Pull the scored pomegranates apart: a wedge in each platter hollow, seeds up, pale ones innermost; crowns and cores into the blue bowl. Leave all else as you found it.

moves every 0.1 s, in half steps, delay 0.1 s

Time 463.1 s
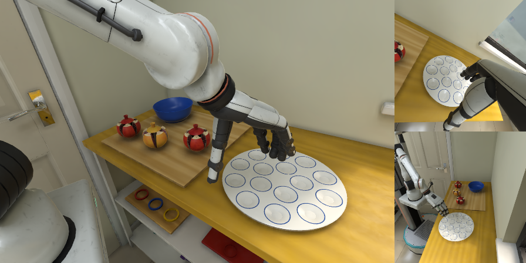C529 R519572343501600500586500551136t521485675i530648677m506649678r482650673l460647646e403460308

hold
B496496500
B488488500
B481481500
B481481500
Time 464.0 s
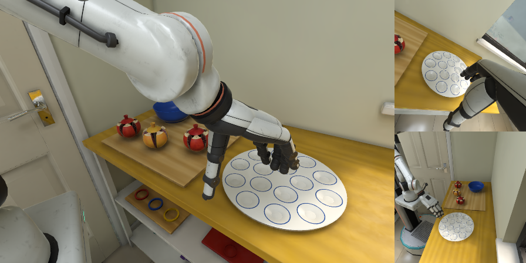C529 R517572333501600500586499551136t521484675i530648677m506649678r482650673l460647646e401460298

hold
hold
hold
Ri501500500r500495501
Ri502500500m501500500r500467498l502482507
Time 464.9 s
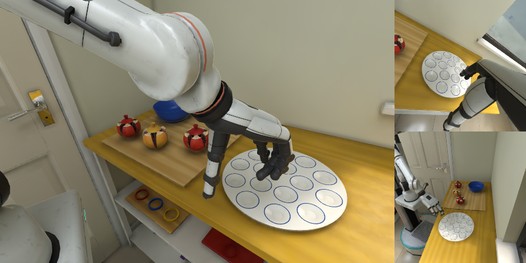C529 R517572333500600500586500551136t521484675i533648677m508649678r484560624l469564633e401460298

Rr501500484l500499474
Rr501501496l501500495
R499498502t500504501i501493501m500496500r501500498l501501495
R497494510t500509501i501488501m500491500
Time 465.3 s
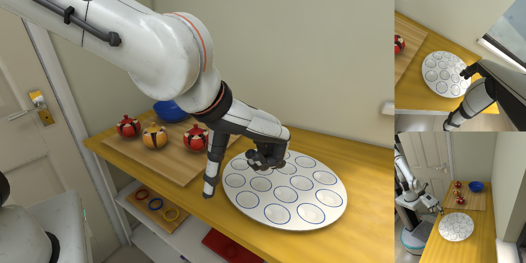C529 R517572333501600500586500551136t521484675i533648677m509649678r486557595l469554590e401460298

R493490519t500511501i500487500m500488500r500500499
R487482534t500513500i500489500m500488500
R483474548t500512500i500488500m500488500
R477466566500498500500t500512500i500487500m500488500
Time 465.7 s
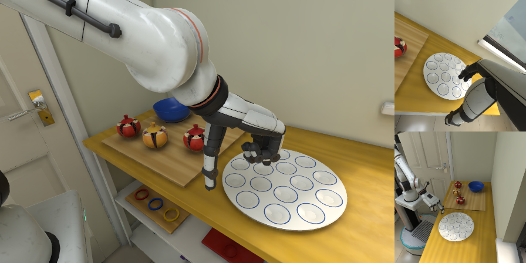C529 R515569338501600500586500551112t522500677i534631678m509634678r486557594l470555585e398460297

R474460578t500513500i500488500m500488500
R470458585t500512500i500488500m500488500
R471456588502498501500t500511500i500488500m500488500
R470454589t500510500i500488500m500488500
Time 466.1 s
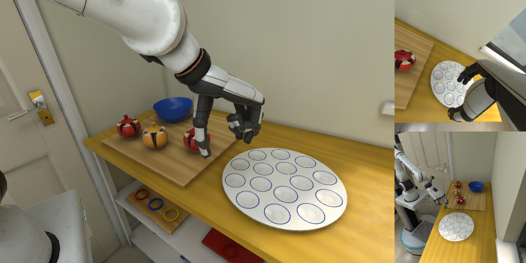C529 R510562353501600499586500552083t522514677i534616678m509620678r486557594l470555585e396460295

R470456589502498501500t500510500i500488500m500488500
R469456591502496501500t500509500i500488500m500488500
R470456589t500509500i500488500m500488500
R471456588t500510500i500495500m500488500
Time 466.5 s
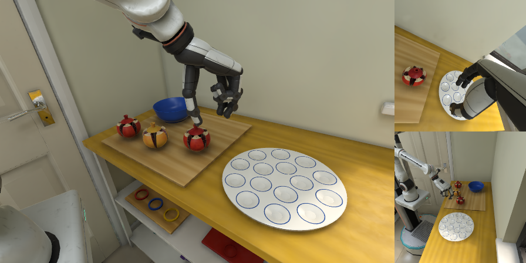C529 R503551376501600499584500554052t522527677i534598678m509602678r486557594l470555585e399460293

R471456588t500510500i500494500m500494500
R470456589502498501500t500510500m500495500
R470458585502496501500t500503499i500496499m500497499l500500499
R471458583t500499500i500499500m500499500
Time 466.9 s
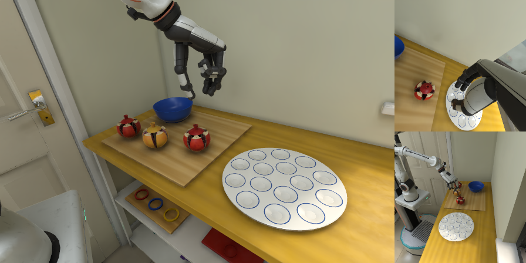C529 R497543393501600499584500554033t522538677i534591678m509593678r486557594l470555585e403459296

R473460577t500503500m500498500
R478468564502498501500t501511498i499496499m500496499r500500498l501500499
R485474549t500501500i500500499m500499500r500500499
R490482532t499499500i500501500r500500501l500500501
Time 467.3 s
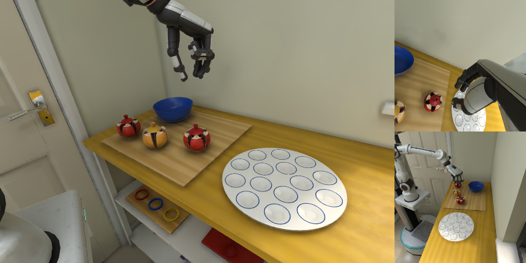C529 R491534411500600499583500555022t522545675i533588677m509589677r486557593l470555584e409460304

R492488516t500505499i500498500m500497499r500500499l500501499
R497494505t500499500i500502500m501500500r500500501l500500501
R498498499t500504499i500499499m500497499r500500499l500500499
Rt499497501i500502501m500502501r500500501l500500501
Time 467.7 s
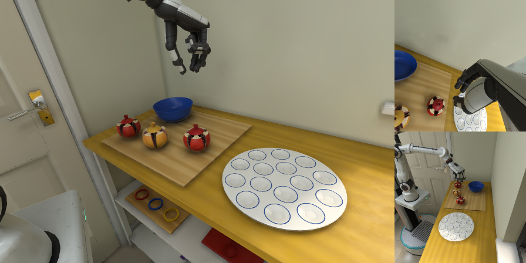C529 R490532415500600500583500555020t522546675i533588677m509588677r486557593l470556583e410460306

hold
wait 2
R500498496
hold
hold
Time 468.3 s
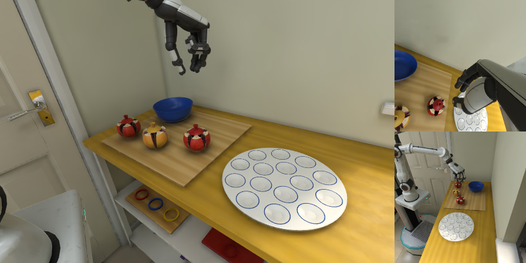C529 R490532415500600500583500556025t521543676i533590678m509590678r486557594l469556584e409460305

hold
R499502497
R499512497e500514500
R499526497e500530500
R499538497e500540500
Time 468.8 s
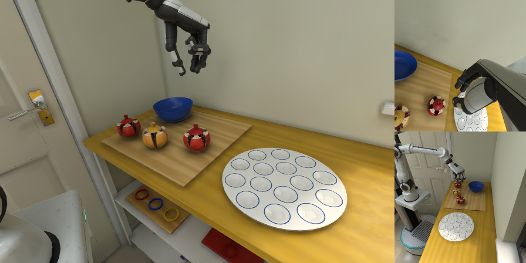C529 R490534415500600500583500556025t521543676i533590678m509590678r486557594l469556584e409463305

R501546498e500542500
R501548498e500542500
R499544497e500540500
R499538497e500540500
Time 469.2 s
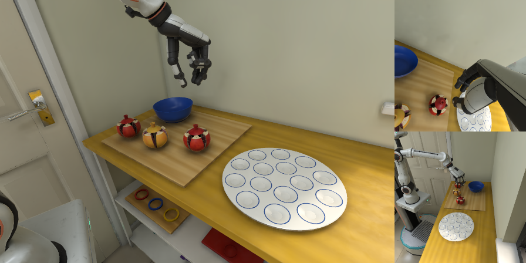C529 R490545415500600500583500556025t521543676i533590678m509590678r486557594l469556584e409472305

R499536497e500540500
R499538497e500540500
R499540497e500540500
R499540497e500540500
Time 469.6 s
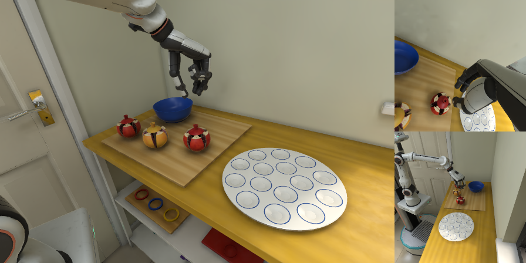C529 R490552415500600500583500556025t521543676i533590678m509590678r486557594l469556584e409478305

R499538497e500540500
R501536498e500540500
R501536498e500540500
R499536497e500540500
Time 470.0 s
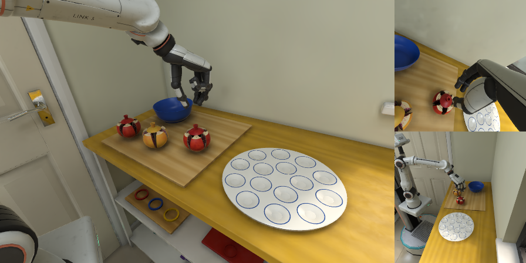C529 R490562415500600500583500556025t521543676i533590678m509590678r486557594l469556584e409489305

R499538497e500540500
R499532497e500540500
R499524497e498538499
R499510497e500524500
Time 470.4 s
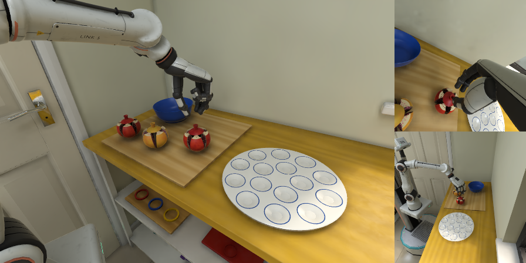C529 R490570415500600500583500556025t521543676i533590678m509590678r486557594l469556584e409498305

hold
hold
hold
hold
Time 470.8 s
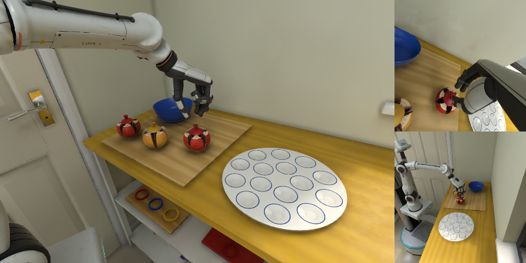C529 R490571415500600500583500556025t521543676i533590678m509590678r486557594l469556584e409499305

R502512497
R503524495
R504536493
R504540493
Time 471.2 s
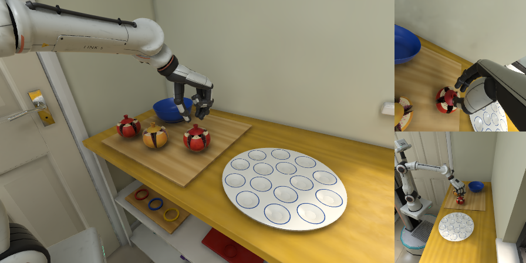C529 R490575414500600500583500556025t521543676i533590678m509590678r486557594l469556584e410499305

R503536495
R501522498t500502500i500497500m500497500
R499510497t500508500i500494500m500495500
R499504497t500504500m500495500
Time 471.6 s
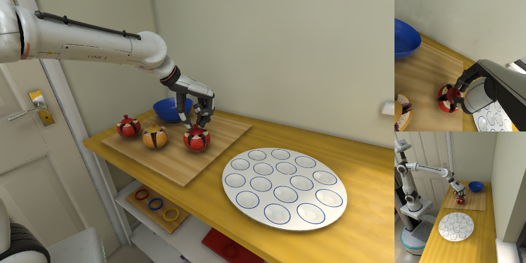C529 R491581414500600500583500556022t521545676i533588678m509588678r486557594l469556584e410499306

Rt500504500i500494500m500495500
Rt500503500i500495500m500495500
hold
Rt500501499i500498499m500500499
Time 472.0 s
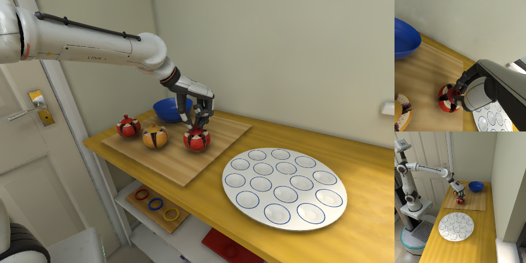C529 R491581414500600500583500556011t521549677i534581679m509581678r486557594l469556584e410499306

Rt501504499i500497499m500499499r500500497l501500498
Rt501505499r500500496l501501496
R500498500t501506499i499497499m500498500r500500496
R496494507i499496498m500497499r500500496l501501496
R492488516501498498500t500506498i499495498r500500496l501501497
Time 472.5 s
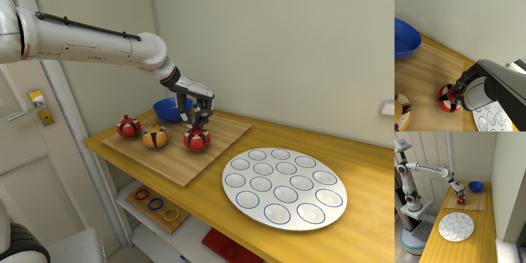C529 R491581414500600500583500556009t521551676i534581678m509581678r486557589l470557581e410499306

R487478534502496497500i499495499m500497499r499500496l500501497
R480470553504496498500r499501496l500501497
R474472571505496496500r500501496l500501497
R469476584505494496500r500501496l500501497
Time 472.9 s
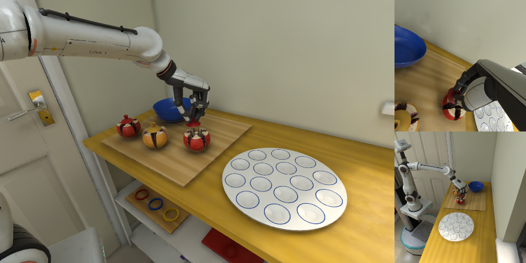C529 R487576426503600502582497558008t521551676i534580678m509580677r486558583l469558576e412500311

R466484592506494494500t501507499r500501497l500501497
R465494593506494494500
R465498593506494494500r499502499
R465498593506494494500
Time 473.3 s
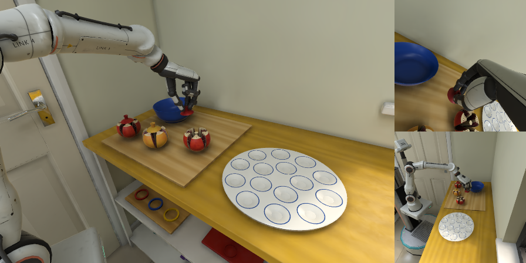C529 R479574447507600504579492561008t521551677i534580678m509580678r486559580l469559573e415503324

R465498593508494495500t501505498i499497499r499502499
R463500597508494495500t501504499m500498499r500501501l501499501
R463500597508494495500t501503499i500497499r500500502l501499502
R465498593509492493500t501504499r500499503l501499503
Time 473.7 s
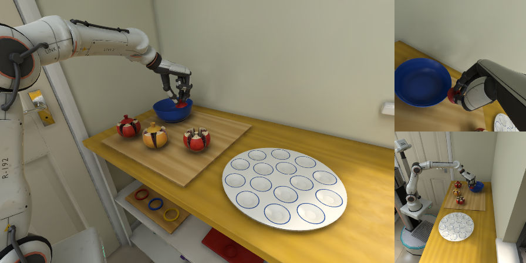C529 R473574466510599507576488564009t521550677i533580678m509580677r486560581l469559573e416507335

R466496592509492493500t501505498
R466498592508494495500l501500500
R470508582506496494500t501506498i499497499r500501499
R476518567506496494500i499496499m500497499r500501498l500500499
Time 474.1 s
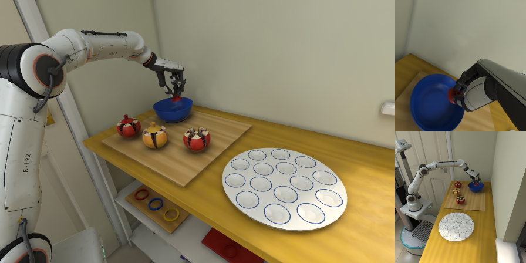C529 R465575489514598512572482567008t521551676i534580678m509580677r486560583l470558575e416518353

R485534545t501507499r500501498l500501498
R491548527505498499500r500501498
R496562511t501507498r500501498
R500564500t501506498
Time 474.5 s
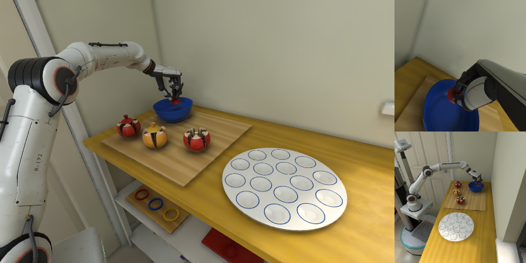C529 R462585496515598514571480568008t521551677i534580679m509580678r486561581l469559573e415523359

R502556497t501504499i499497499m500498499
R500542496t501503499r500499502l501499502
R499522497i499498499r500498504l501498503
R499512497t501503499m500499499r500499502l501499502
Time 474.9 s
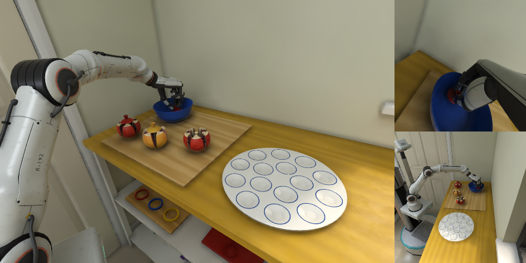C529 R462595496515598514571479568009t522550676i534580679m509580677r486560582l469558574e415524360

R499504497t500501500i500499500m500499500r500501499l500501499
R500504496t499500500i500501500m500501500r500501497l500501498
Rt500499500i500501500m500502500l500501498
R499498497t500498500i500502500m500503500r500501499
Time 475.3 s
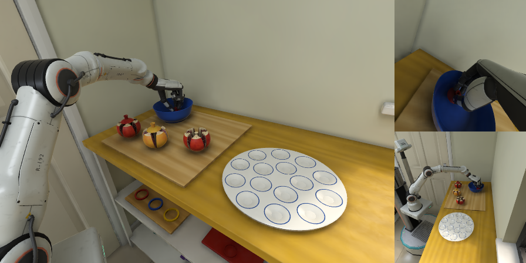C529 R462597496515598514571479568010t521549677i534581679m509581678r486560581l469559574e415524360

Rt500497500i500503500m500503500r500501499
Rt500495500i500507500m500506500r500500502l500499502
Rt500495500i500508500m500507500l501497504
Rr500495506l500499503
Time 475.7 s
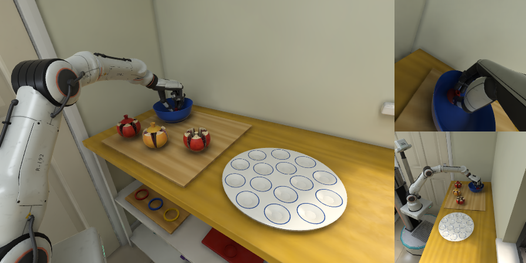C529 R462597496515598515571479568022t521544677i534588679m509588677r486560582l469558575e415524360

Rr500496506l502497505
R500492493r500497505l501497504
R498484485499498502500r500500503l501498504
R496470472r500500503
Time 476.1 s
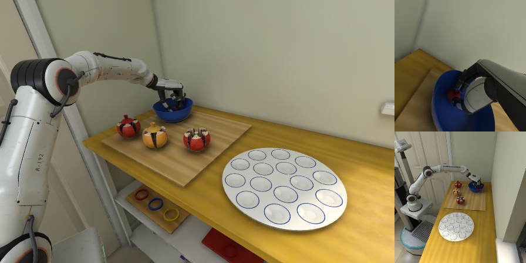C529 R462596495514598514570480568026t521543677i534591679m509590678r487556589l470554581e415523359

R493452456496498502500l501500502
R489438440495496504500r499500503l500500502
R489426428494496506500r499501502l500501502
R487426420491496507500r500501502
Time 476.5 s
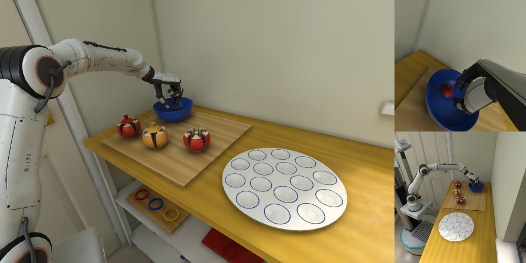C529 R460584484512599512569483570026t521543677i534591679m509590678r486556593l470554583e414514347

R485430416491494507500l500501501
R483446411491494507500
R483462404491496507500
R483478399491496507500
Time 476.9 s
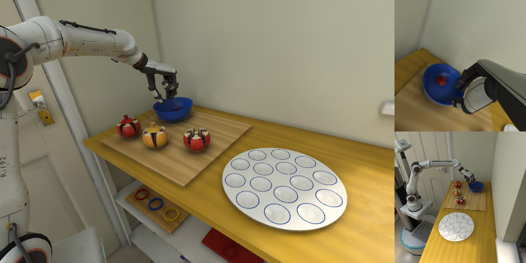C529 R456572464508599508567489573026t521543677i534591679m509590678r486557594l469555584e412504330

R484490395491496507500
R482496389491496507500
R481498388491496507500
R483498396491496507500
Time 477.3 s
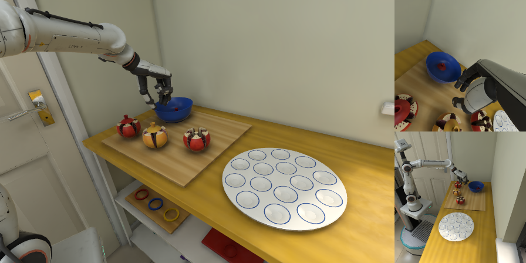C529 R452571441504600504565494576026t521543677i534591679m509590678r486557594l469555584e408499310

R486500410492496505500
R488500430492496505500
R491498453
R496500472
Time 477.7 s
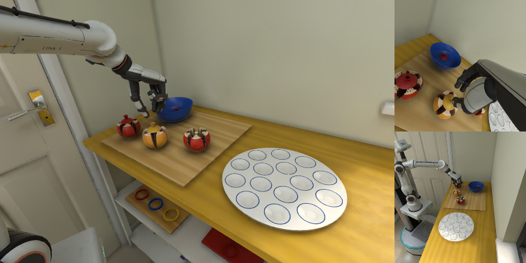C529 R449571426501600501563498578026t521543677i534591679m509590678r486557594l469555584e405498297

R498500487
hold
hold
hold
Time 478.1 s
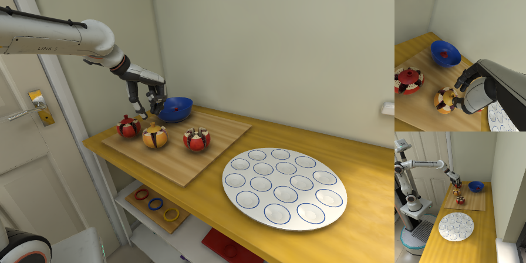C529 R449571425500600500563499578026t521543677i534591679m509590678r486557594l469555584e404499296

R501508498
R501522498
R501534498
R501538498
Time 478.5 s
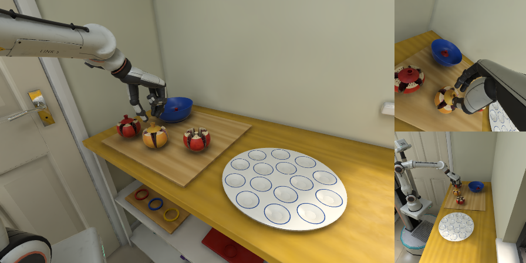C529 R449575425500600500563500578026t521543677i534591679m509590678r486557594l469555584e405498296

R501532498
R501520498t500503500i500495499m500498500
R501510498t500508500i500493499m500492500
R501506498t500505500m500494501
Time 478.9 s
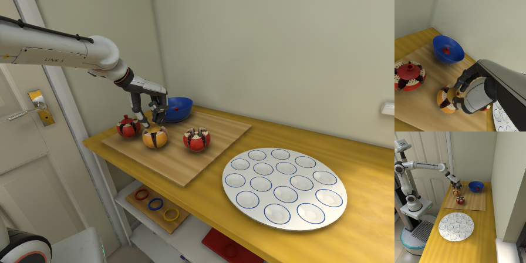C529 R449581425500600500563500578020t521546677i534586678m509587678r486557594l469555584e405498298

Rt500505500i500495500m500495500
Rt500504500i500496500m500496500
Rt500503499i499500500m500498499
Rt500506498i499499499m499497498r500501496l501501497
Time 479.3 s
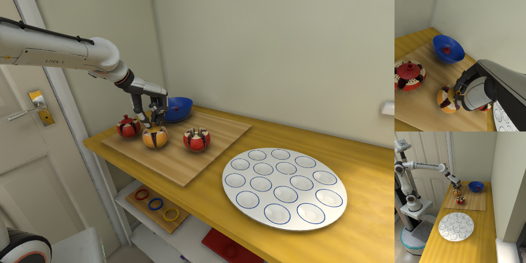C529 R449581425500600500563500578010t521550677i534582678m509582678r486557594l470555584e405498298

Rt501506498r500500496l501501496
Rt500506498i500497499m500496499r500500496
Rr499500496l501501496
R501494505r499500496
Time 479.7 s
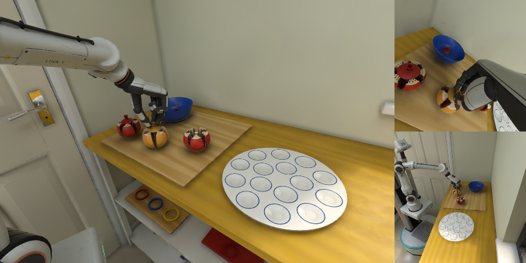C529 R449581425500600500563500578008t522552676i533582677m509581678r486557589l470556580e405498298

R501486517r500501496l500501497
R502478536r500501496l500501497
R503474553503500499500r500501496l500501497
R504472572504500498500
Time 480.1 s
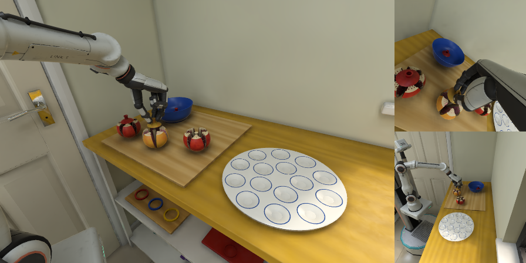C529 R450577433501600501563499578008t522552676i534581677m509581678r486558583l469558575e407499304

R503476585504500498500t500505499r500501497l500501497
R504484595504498498500
R505492596505500496500r499502498
R504496598507500497500
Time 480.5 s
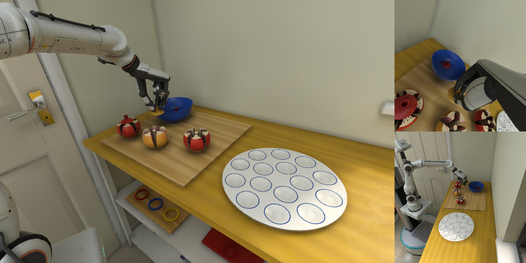C529 R451574453503600502563497578008t522552676i534581677m509581678r486559580l469559572e410502322

R503498600507500497500
R506498599507500497500
R505500596507500497500
R505508582
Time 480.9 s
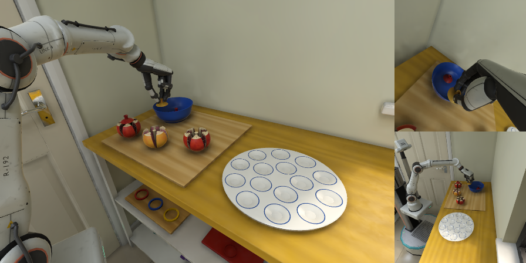C529 R452574472504600504563495578008t522552676i534581677m509581678r485560580l469559572e412507337

R501518568507500497500
R502532548
R501548529
R503560511
